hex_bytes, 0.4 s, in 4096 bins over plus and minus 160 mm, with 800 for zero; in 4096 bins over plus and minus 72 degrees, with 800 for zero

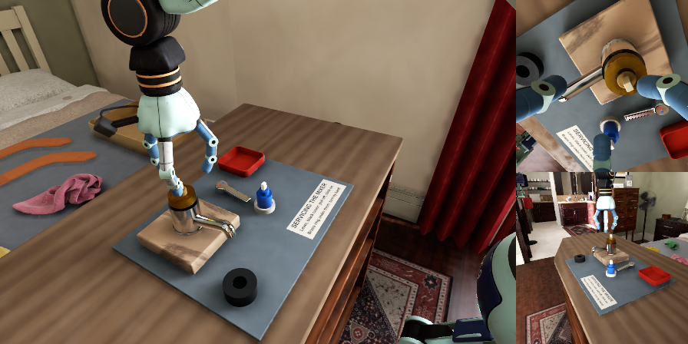R -144 305 431, 1 100 0, 1 0 100, 68, tips 0 -42 146, 36 21 146, -36 21 147. Base. Camera 487, -2 58 81, 100 4 0

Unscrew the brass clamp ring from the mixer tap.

8CC8E39FE801803D22848800800800800800800800800800800800800
